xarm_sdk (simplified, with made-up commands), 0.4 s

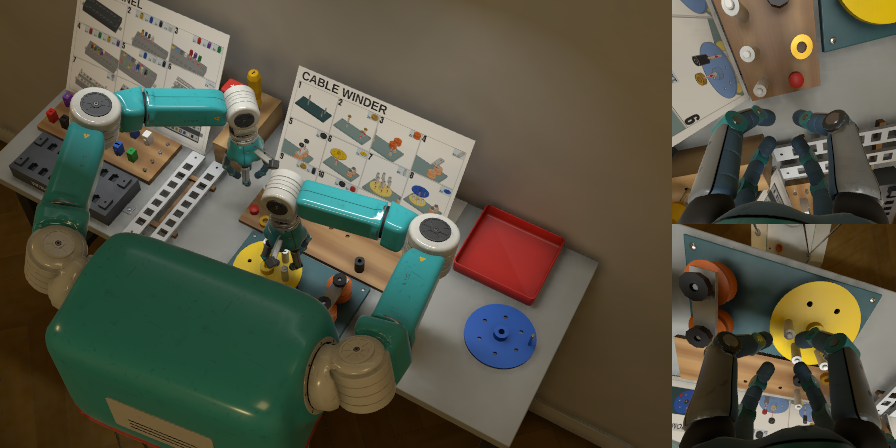R 352 -4 120, -1 0 -100, 62 79 -1, 35, tips 0 -24 123, 24 0 123, 0 24 123, -24 0 122. L 527 168 102, -2 0 -100, -92 -40 1, 28, tips 0 21 123, 21 0 123, 0 -21 123, -21 0 123. Base. Camera -544 -460 1675, 53 21 -82, 37 -93 1
right.set_servo_cartesian([351.9, -4.2, 119.8, -179.7, -0.4, 141.8])
right.set_gripper_position(233)
right.move_thumb(0.0, -24.4, 122.7)
right.move_index(23.6, 0.0, 122.7)
right.move_middle(0.0, 23.6, 122.7)
right.move_ring(-23.5, 0.0, 122.5)
left.set_servo_cartesian([527.0, 167.8, 102.0, 179.3, 0.6, -66.3])
left.set_gripper_position(191)
left.move_thumb(0.0, 21.0, 123.1)
left.move_index(20.7, 0.0, 122.9)
left.move_middle(0.0, -20.7, 122.9)
left.move_ring(-20.7, 0.0, 122.9)
base.move(0.0, 0.0, 0.0)

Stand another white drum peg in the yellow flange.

right.set_servo_cartesian([346.5, -95.0, 150.9, -179.5, -0.4, 141.9])
right.set_gripper_position(265)
right.move_thumb(0.0, -26.5, 122.7)
right.move_index(26.2, 0.0, 122.7)
right.move_middle(0.0, 26.5, 122.7)
right.move_ring(-26.5, 0.0, 122.5)
left.set_servo_cartesian([545.8, 142.4, 81.9, 179.6, 0.4, -67.3])
left.move_thumb(0.0, 20.2, 123.3)
left.move_index(21.0, 0.0, 123.0)
left.move_middle(0.0, -21.0, 123.0)
left.move_ring(-21.0, 0.0, 123.0)
